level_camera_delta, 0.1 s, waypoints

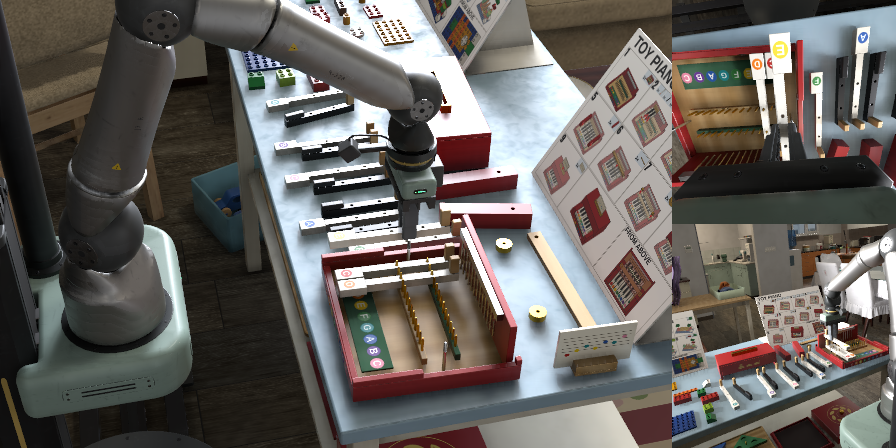R 96 953 1176, 0 100 0, -19 0 98, 11. Base. Camera 1059, -1 63 78, 100 1 0

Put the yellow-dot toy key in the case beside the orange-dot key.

R517505444499497499489 B500499500
